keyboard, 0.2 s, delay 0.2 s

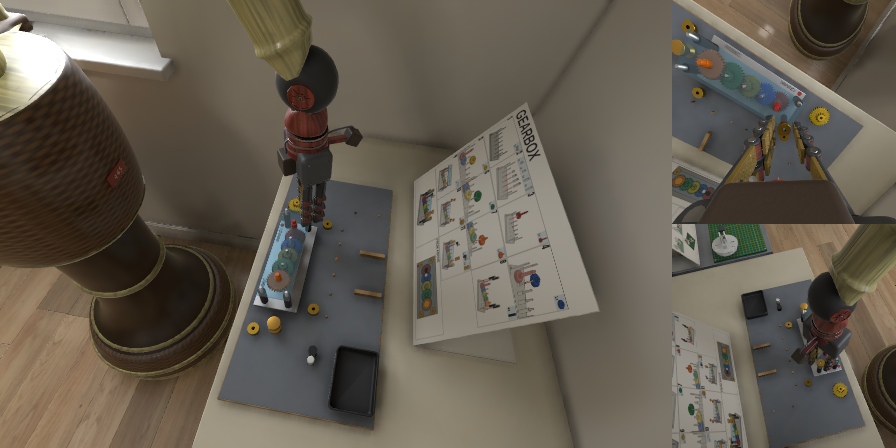R -24 508 389, 0 100 0, -42 0 91, 28. Base. Camera 606, 5 82 57, 100 -6 0

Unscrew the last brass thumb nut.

> q25 x12
